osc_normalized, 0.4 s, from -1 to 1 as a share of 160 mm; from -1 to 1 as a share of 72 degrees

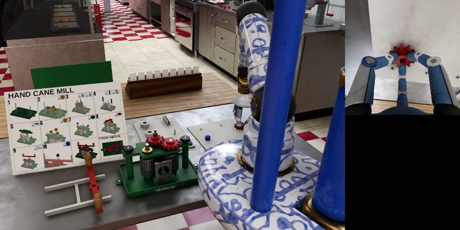R 449 -311 31, 0 -1 -100, 55 83 -1, 22, tips 0 -19 145, 17 10 145, -16 9 145. Base. Camera -417 630 689, 75 -49 -44, -55 -83 -1

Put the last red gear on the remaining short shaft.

[-0.016, 0.100, 0.377, -0.001, 0.000, -0.013, 0.90, 0.000, 0.000, 0.000, 0.000, 0.000, 0.000, 0.000, 0.000, 0.000, 0.000, 0.000, 0.000]
